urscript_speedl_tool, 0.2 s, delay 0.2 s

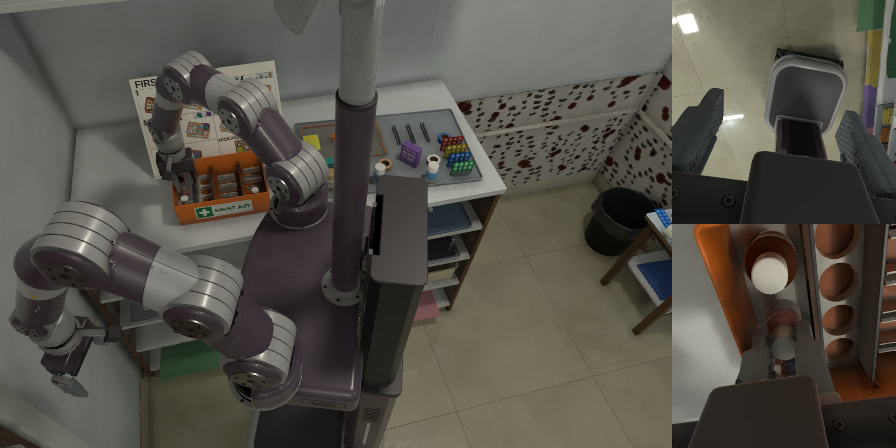R -416 1093 965, 1 100 -1, 97 0 23, 20. L -459 955 373, 0 100 0, 11 0 99, 94. Base. Camera 1168, 2 80 61, 100 -2 0

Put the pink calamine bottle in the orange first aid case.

speedl(in_tool([0.002, 0.002, 0.000, 0.00, 0.00, 0.00]), a=5) # right
rq_move(159) # right
speedl(in_tool([0.000, 0.000, 0.000, 0.00, 0.00, 0.00]), a=5) # left
rq_move(0) # left
set_base([0.000, 0.000, 0.00])
